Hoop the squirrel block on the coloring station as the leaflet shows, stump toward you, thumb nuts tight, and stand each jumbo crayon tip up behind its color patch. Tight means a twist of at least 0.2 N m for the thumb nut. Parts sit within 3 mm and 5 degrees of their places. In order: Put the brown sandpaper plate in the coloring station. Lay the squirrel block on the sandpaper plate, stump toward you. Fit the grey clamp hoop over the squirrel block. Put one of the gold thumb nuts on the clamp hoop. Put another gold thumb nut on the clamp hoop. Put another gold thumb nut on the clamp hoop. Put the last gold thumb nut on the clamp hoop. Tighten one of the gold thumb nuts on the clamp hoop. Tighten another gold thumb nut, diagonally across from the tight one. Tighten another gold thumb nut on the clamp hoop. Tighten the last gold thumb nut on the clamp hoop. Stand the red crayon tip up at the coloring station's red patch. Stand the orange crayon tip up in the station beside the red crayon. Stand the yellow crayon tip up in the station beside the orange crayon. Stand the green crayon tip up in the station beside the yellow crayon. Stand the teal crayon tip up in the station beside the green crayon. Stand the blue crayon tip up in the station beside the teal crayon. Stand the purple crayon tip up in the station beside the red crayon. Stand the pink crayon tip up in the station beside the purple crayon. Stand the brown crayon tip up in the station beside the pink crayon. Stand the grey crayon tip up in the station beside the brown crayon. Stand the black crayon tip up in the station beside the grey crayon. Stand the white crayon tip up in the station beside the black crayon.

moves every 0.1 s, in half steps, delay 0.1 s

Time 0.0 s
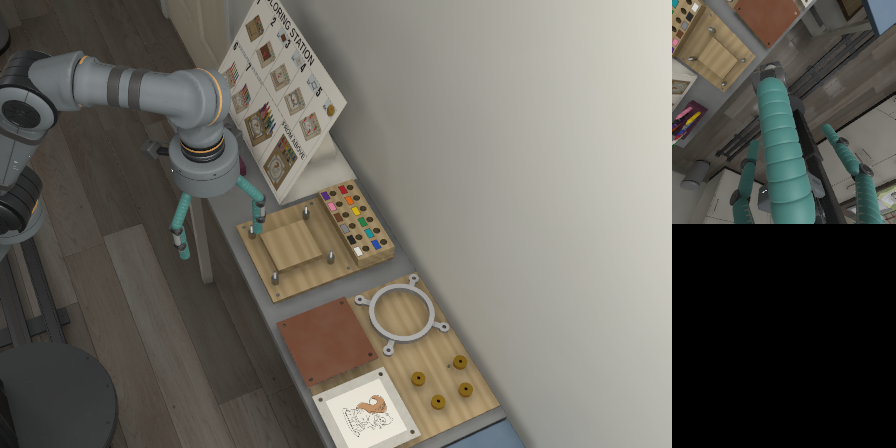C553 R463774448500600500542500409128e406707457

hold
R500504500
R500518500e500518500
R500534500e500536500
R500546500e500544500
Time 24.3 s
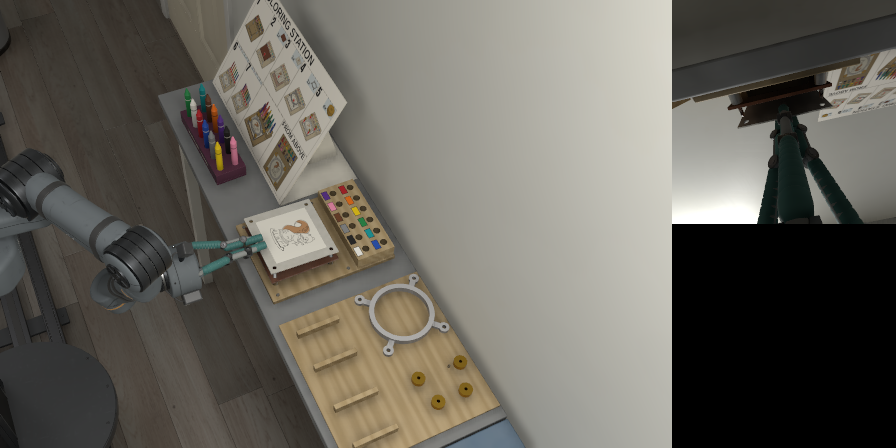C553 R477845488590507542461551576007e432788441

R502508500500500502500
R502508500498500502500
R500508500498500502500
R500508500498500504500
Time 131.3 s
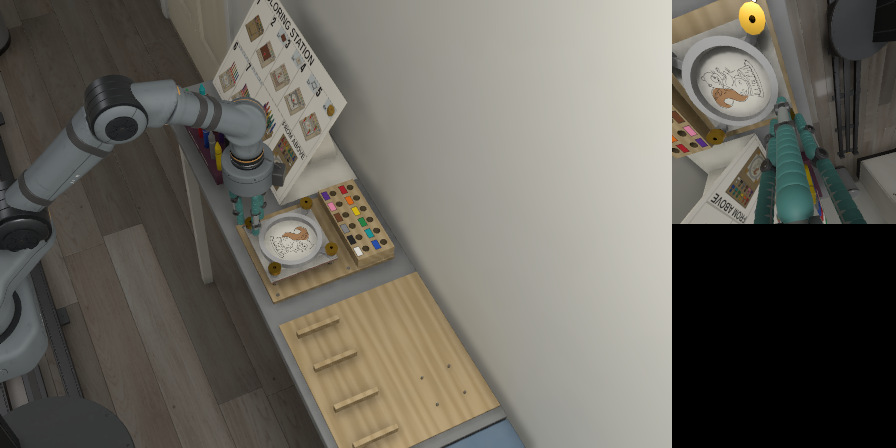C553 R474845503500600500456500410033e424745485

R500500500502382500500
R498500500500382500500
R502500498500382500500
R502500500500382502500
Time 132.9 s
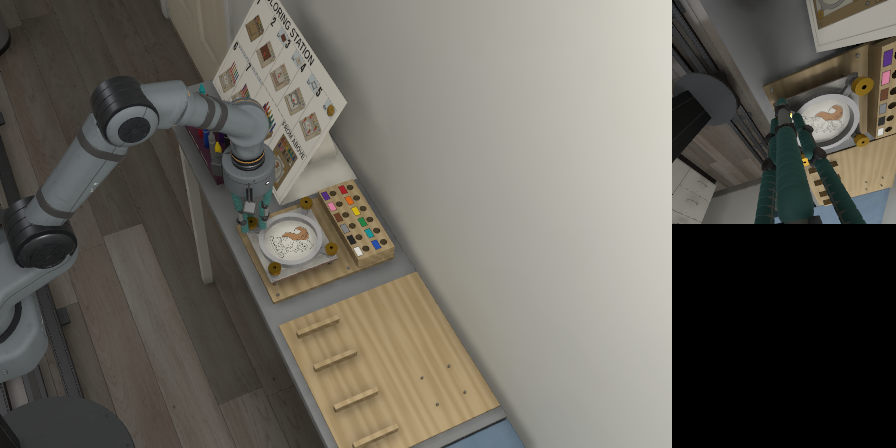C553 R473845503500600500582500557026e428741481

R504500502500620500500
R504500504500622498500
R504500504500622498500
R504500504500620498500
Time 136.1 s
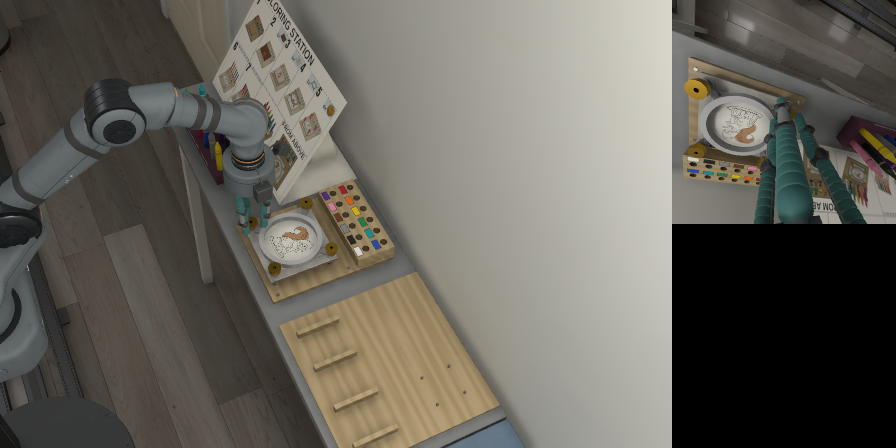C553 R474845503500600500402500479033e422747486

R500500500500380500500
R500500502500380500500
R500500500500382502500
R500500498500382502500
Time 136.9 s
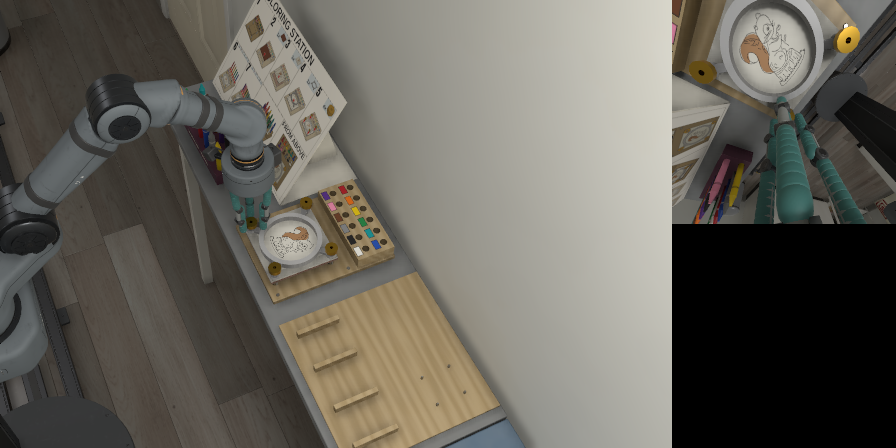C553 R473845503500600500532500405033e425743484

R500500500500380502500e506498496
R500500498500382500500
R500500500500382500500
R502500500500382500500
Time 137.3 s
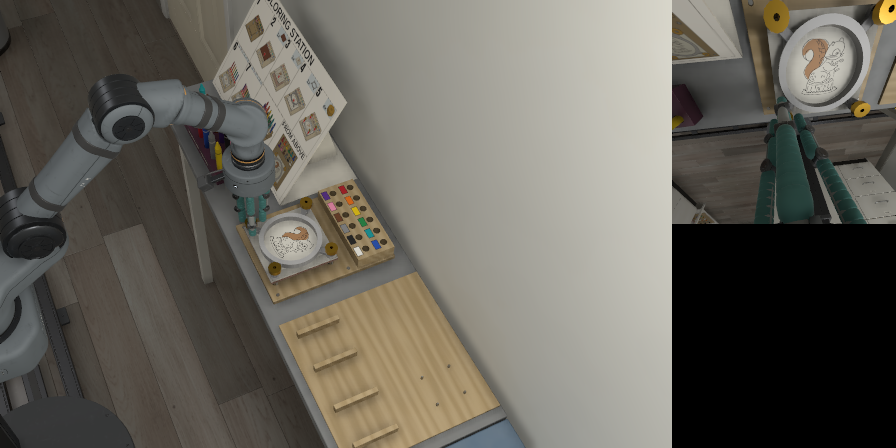C553 R473845503500600500597500476033e426742483

R502500500500380502500
R500500500500380502500
R500500500500382500500
R500500500502398500467
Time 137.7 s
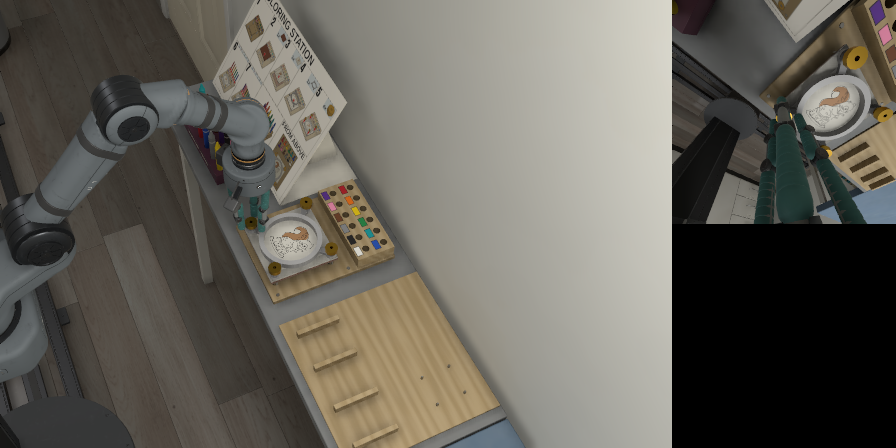C553 R473845504500600500579501561033e428741481

R502500498500480500500
R504500498500568500500
R504500504500612498500e488506512
R506500502500622498500
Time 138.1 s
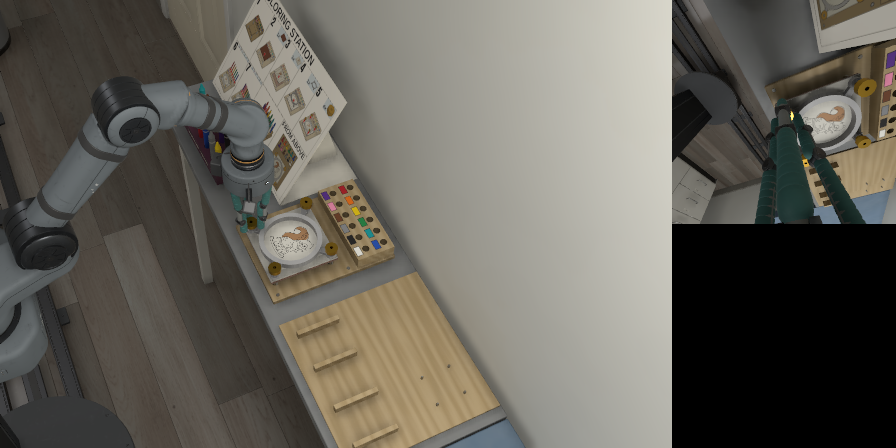C553 R473845503499600500575501566025e428741481

R506500502500622498500
R506500502500624498500
R506500502498622498500
R506500502498622498500
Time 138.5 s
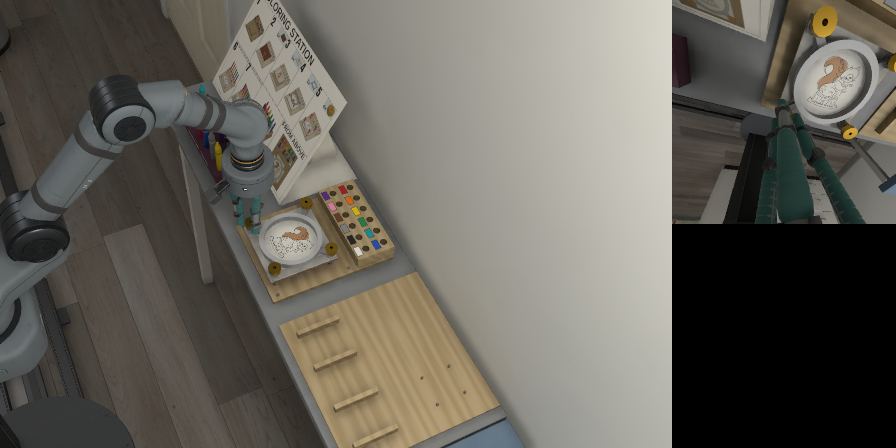C553 R473845503499600500599501483024e427742483

R506500502498622498500
R506500502500622498500
R504500502500622498500
R504500502498622498500
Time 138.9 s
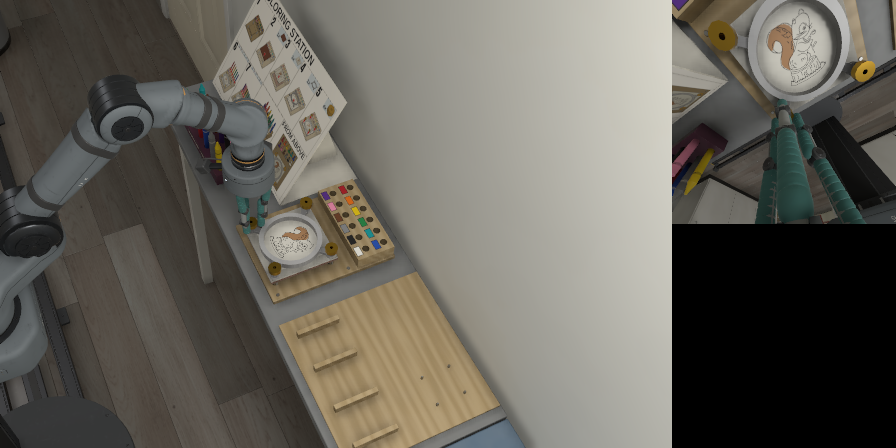C553 R473845503499600500538501407024e425744484

R504500502498622498500
R504500502498622498500e486512511
R504500502500620498500
R504500502498620498500
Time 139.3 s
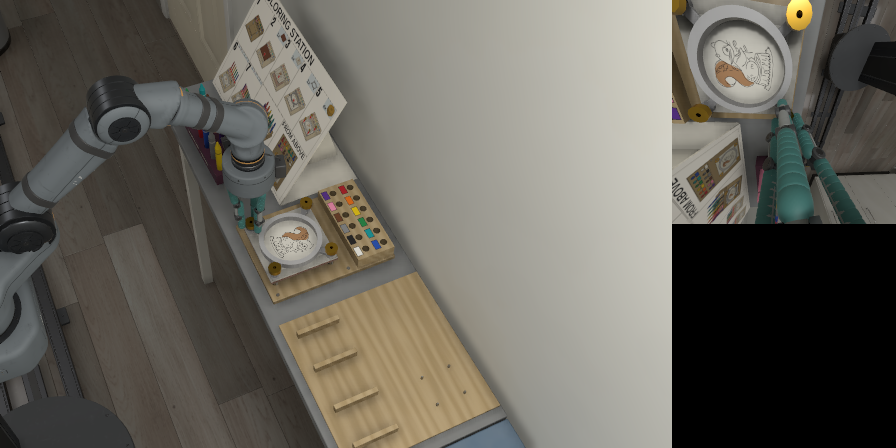C553 R473845503499600500451500413024e424746485

R504498502498622498500
R504498502498622498500
R504498502498622498500
R504500502498622498500
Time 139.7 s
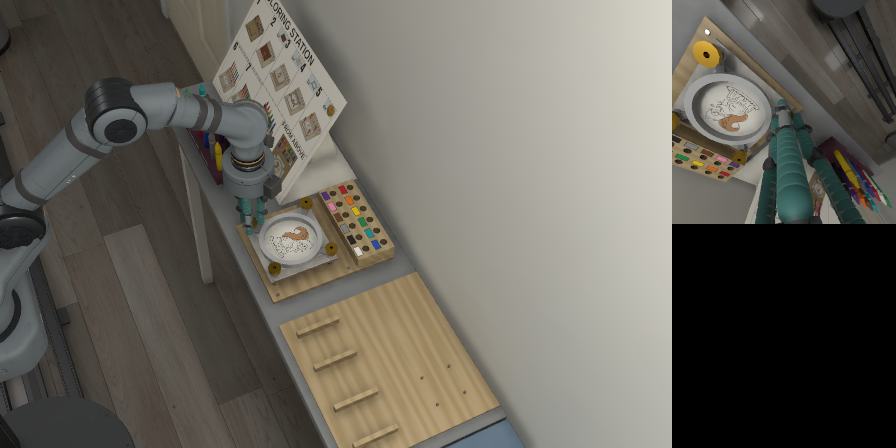C553 R473845503499600500401499483024e422748486

R504500502498622498500
R504500504498622498500
R504500504498622498500
R506500502498612498500
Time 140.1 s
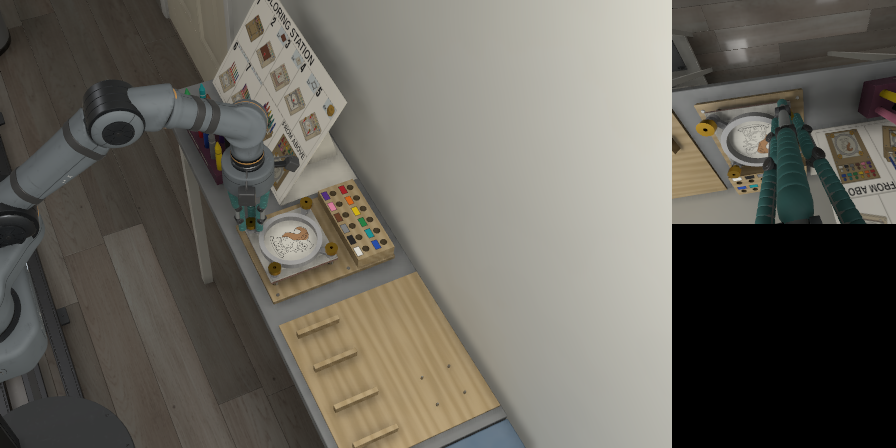C553 R473845503499600500426499567024e421750487

R506500502498572498500
R506500502500528498500
hold
hold
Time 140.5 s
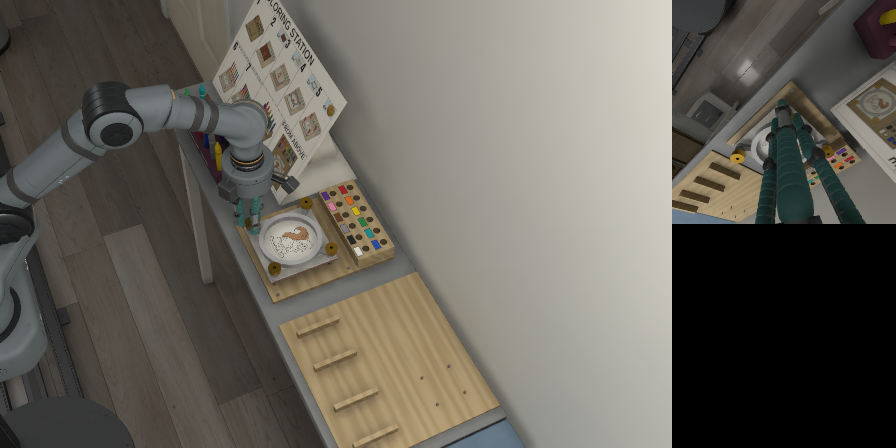C553 R473845503499600500459500591024e421750487

R502500500500500500500
hold
hold
hold
R500500500500500500500
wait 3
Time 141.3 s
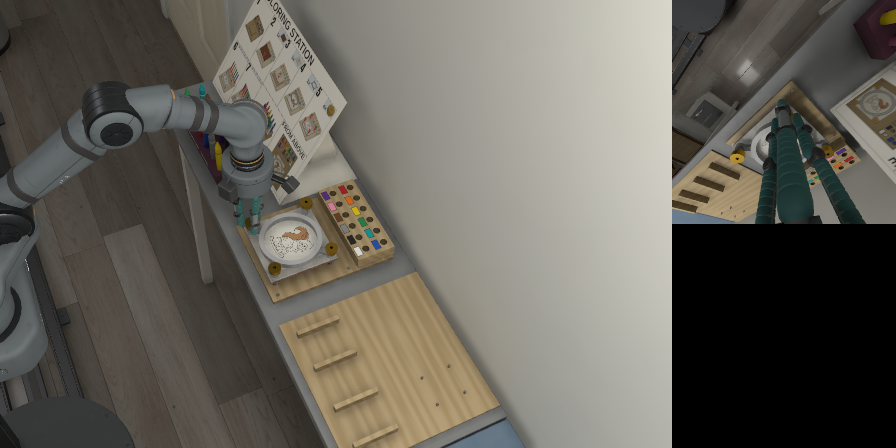C553 R473845503499600500459500591024e420750487

R502500500500494500510
R504500502500454498509
R506500502500408498500
R502500502500386500500
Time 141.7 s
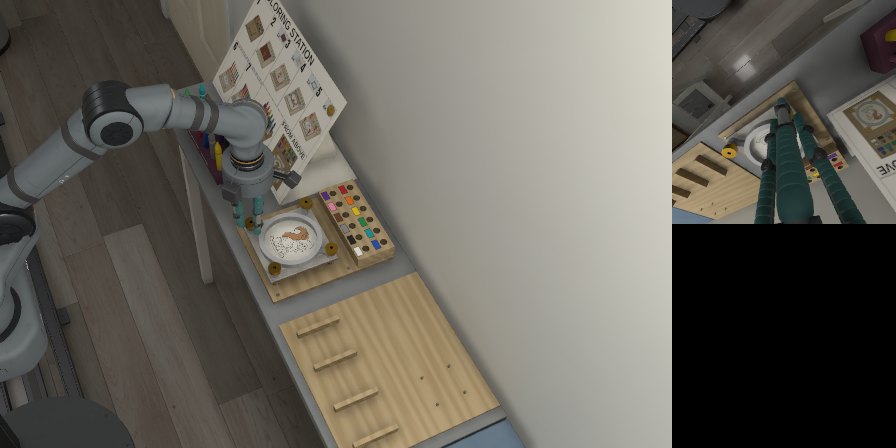C553 R474845503500600500430500571034e421749487

R500500500500382500500
R500500500502380502500
R500498500502380502500
R500500500500382500500
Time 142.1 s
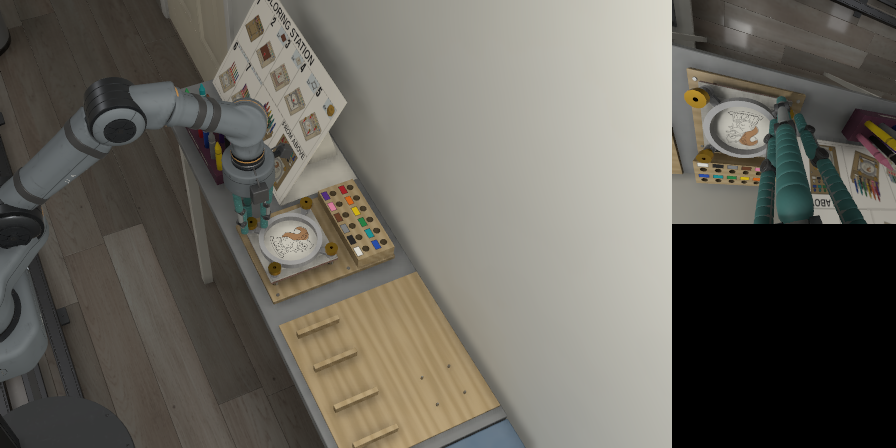C553 R474845503500600500400500501033e422748487

R500500500500382500500
R500500500500380500500
R500500500502382500500
R500500500502382502500
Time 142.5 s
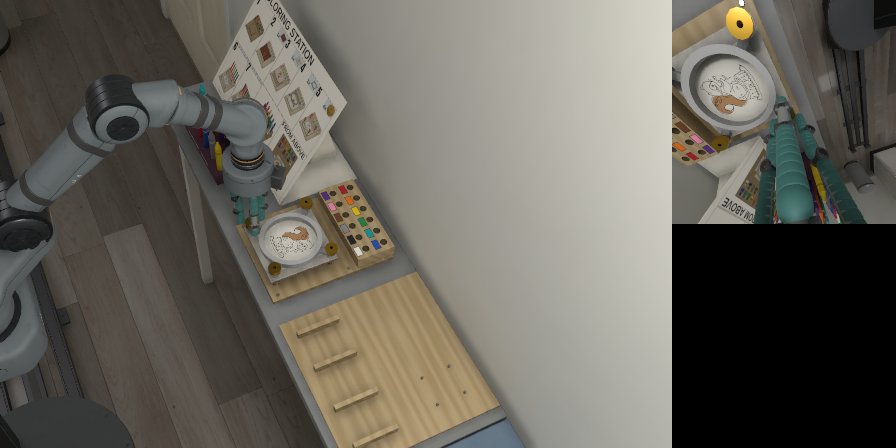C553 R474845503500600500437500422033e424745486

R500500500500382502500
R500500500500380500500e504498498
R502500500500382500500
R500500500500382500500
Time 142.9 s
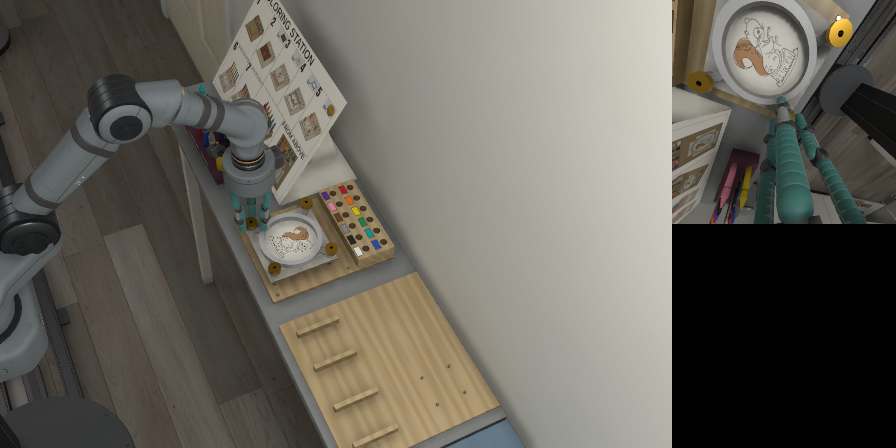C553 R474845503500600500521500402033e425744484

R500500500500380502500
R500500500500380502500
R500500500500382500500
R500500500502382500500
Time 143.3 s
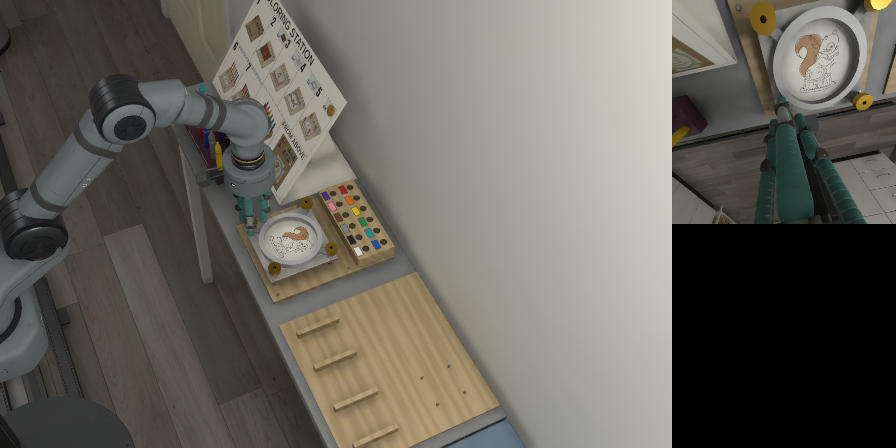C553 R474845503500600500589500455033e426742483

R500500500500382502500
R500500500500380502500
R500500500500382500500
R500500500502382500500
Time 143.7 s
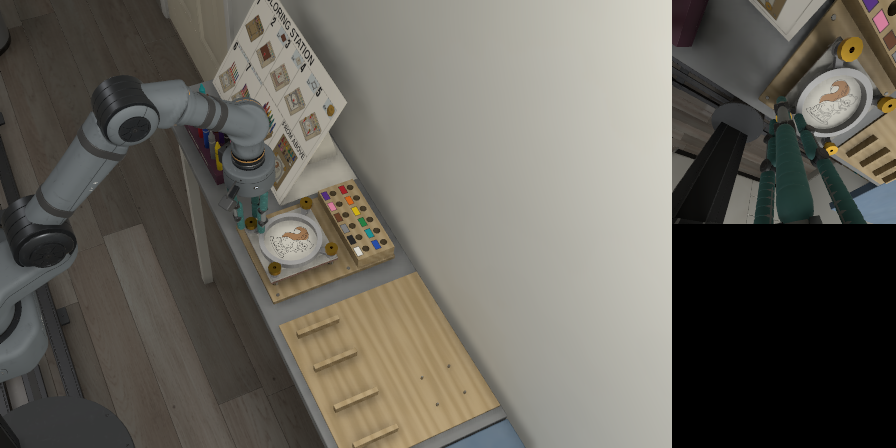C553 R474845503500600500591500542033e428741481

R500500500500398502466
R500500500500480502500
R500500500500570500500e492502510
R500500502500612498500
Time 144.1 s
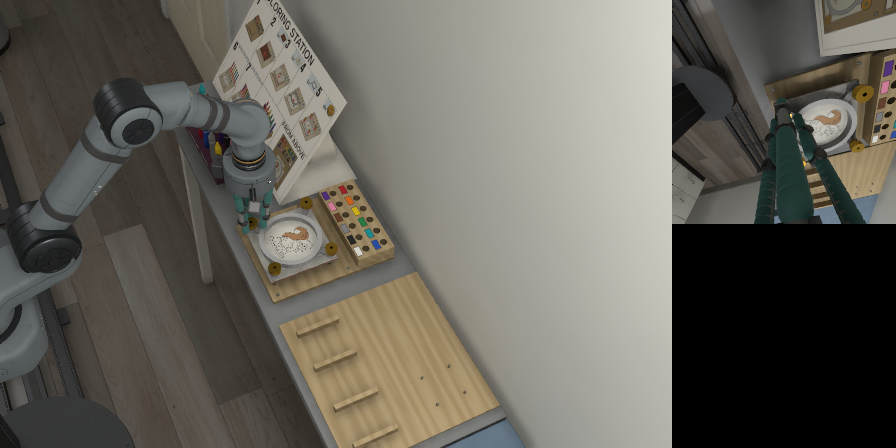C553 R474845503499600500568501573028e429741480

R500500504500620498500
R504500504500620498500
R504500504500620500500
R504500504500620498500
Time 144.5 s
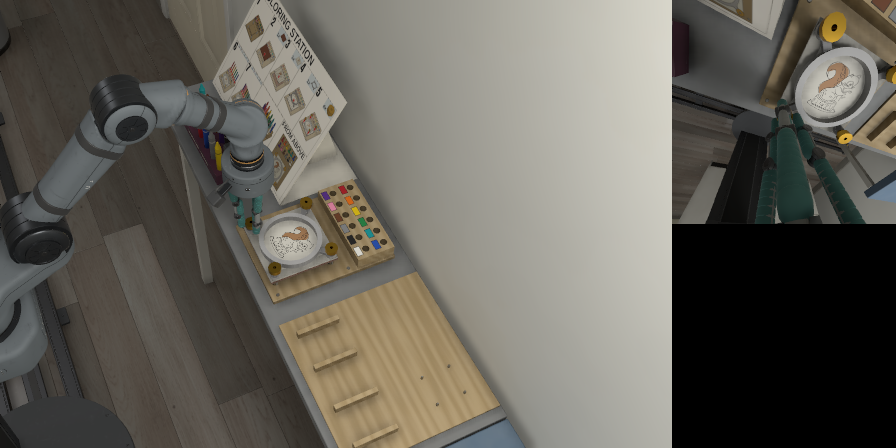C553 R473845503499600500600501493024e427741482

R504500504500620498500
R504500504500622498500
R506500504500622498500
R506500504500620498500
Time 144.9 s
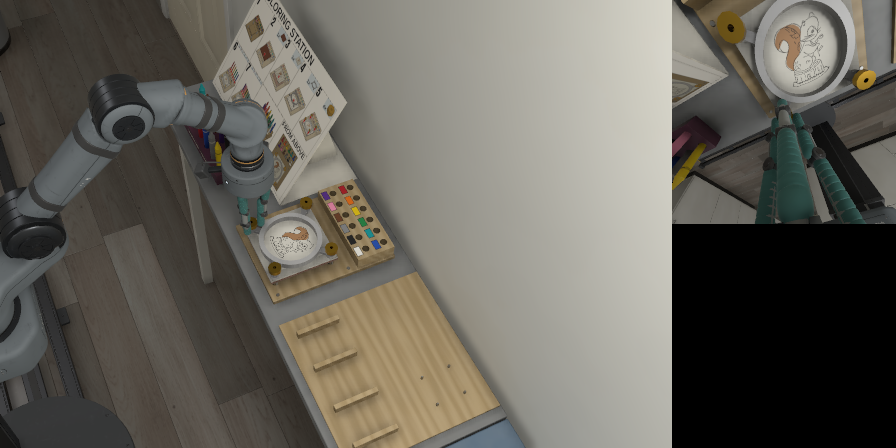C553 R473845503499600500548500412024e426743484

R506500504500620498500
R506500504500622498500e488512510
R506500504500622498500
R506500502498620498500
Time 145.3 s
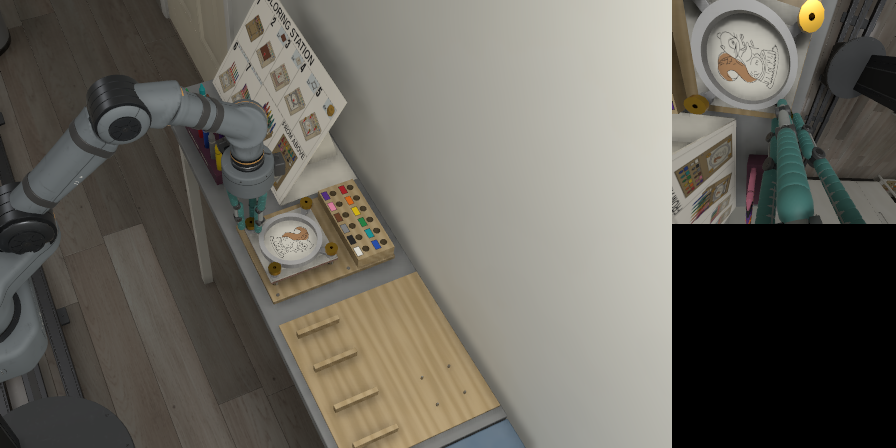C553 R473845503499600500471500404024e425744485

R506500502498620498500
R506500502498620498500
R506500502498620498500
R506500502498620498500
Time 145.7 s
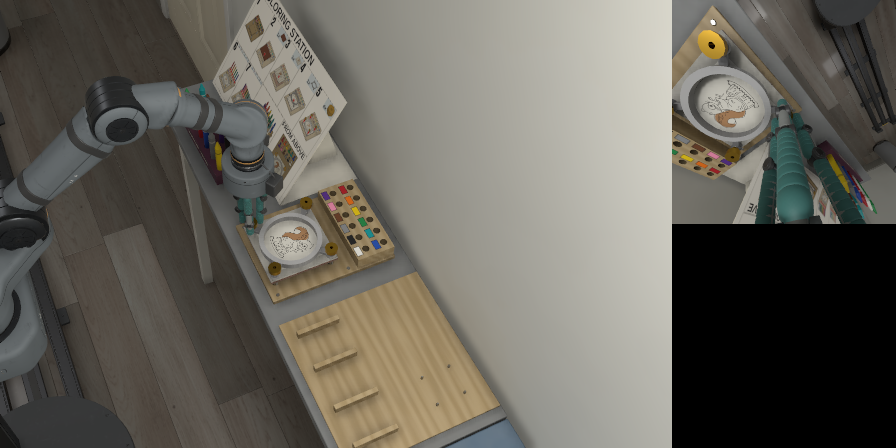C553 R473845503499600500408499462024e423746486

R506500502498622498500
R506500502498620498500
R506500502498620498500
R506500500498620498500
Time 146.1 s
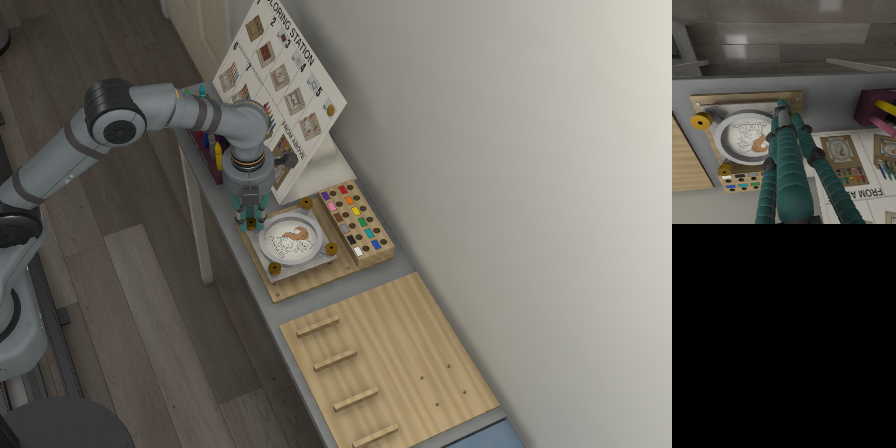C553 R473845503499600501419499558024e422749487

R506500500498612498500
R504500500498572498500
hold
hold
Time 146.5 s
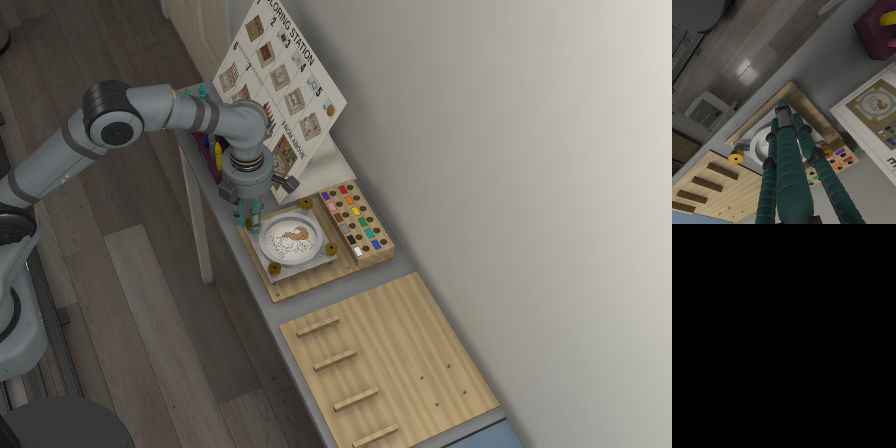C553 R473845503499600500459499591024e421750487

hold
R504500500498534500500e498514504
R504500500498558500500
R504500500500544498500
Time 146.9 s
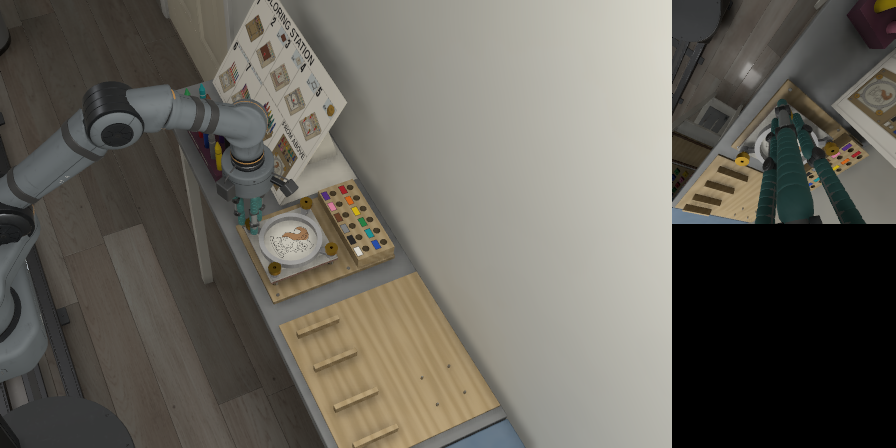C553 R473845503499600500474500597024e421751487

R504500500500518498500
hold
hold
R504500502500514498500
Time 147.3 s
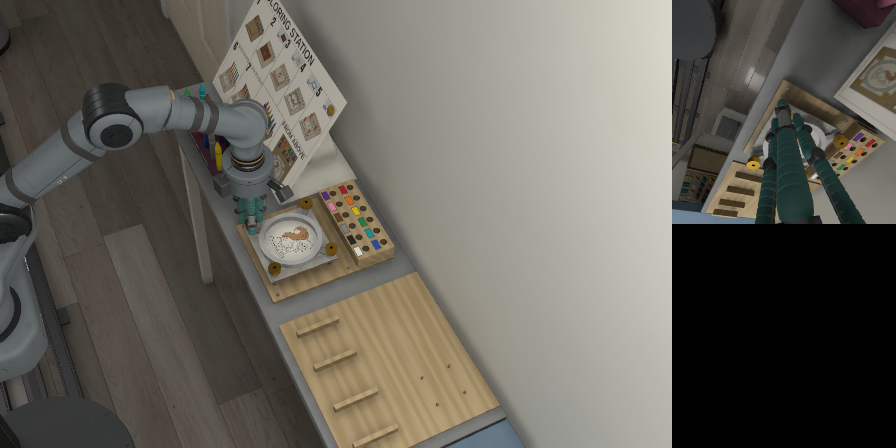C553 R473845503499600500486500599024e420752487

R504500502500522498500e486528505
R504500500500518498500
hold
hold
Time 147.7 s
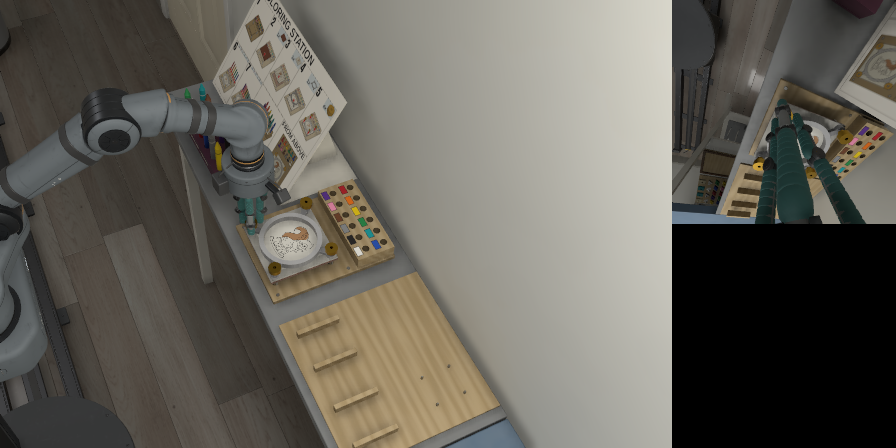C553 R473845503499600500497500600024e419755488

R502500500500500500500
hold
hold
hold
R500500500
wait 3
R500500500500494500510
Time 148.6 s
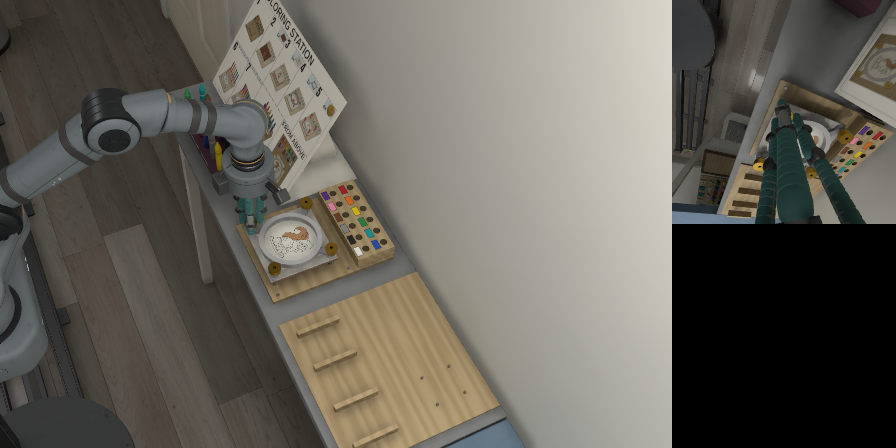C553 R473845503499600500497500600024e419755488

R502500500500464498508
R504500500500430498500
R502500500500412500500
R500500502500410500500
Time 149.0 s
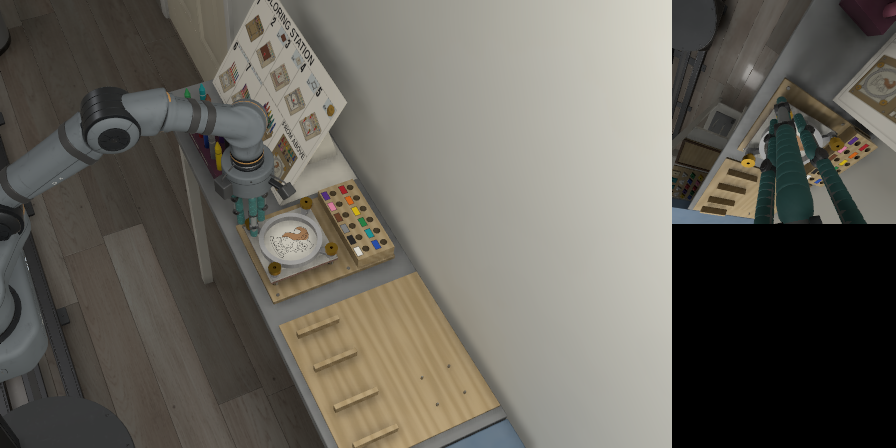C553 R474845503500600500462500593033e419754488

R500498500500410500500
R500498500500410500500
R500500500500410500500
R500500500500422502467
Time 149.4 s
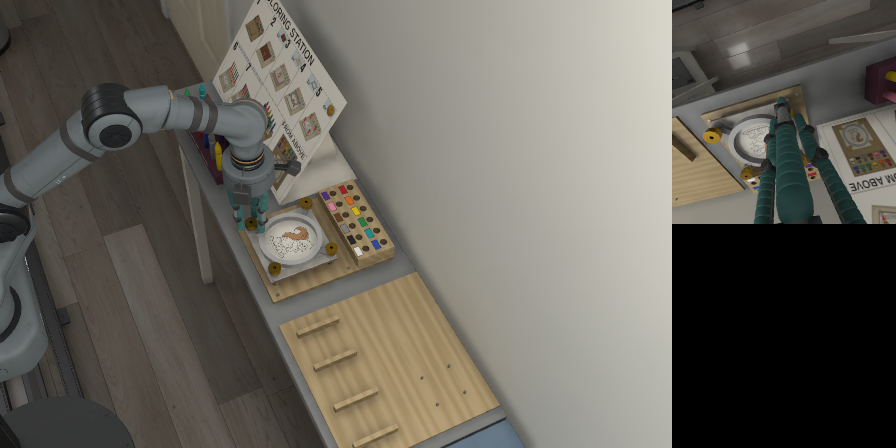C553 R474845503500600500416500555033e420752488

R500500500500482502500
R500500500500546500500
R500500500500578498500
R502500504500580498500
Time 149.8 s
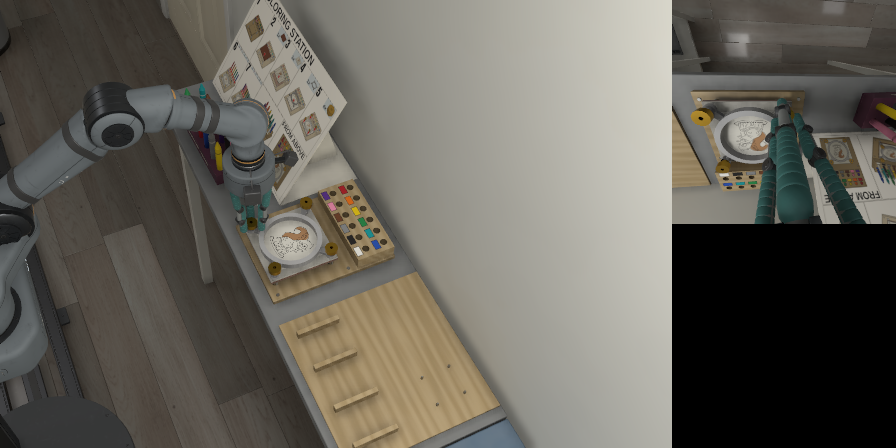C553 R473845503499600500412500547026e420751487

R504500504500552500500
R504500504502520500500
hold
hold
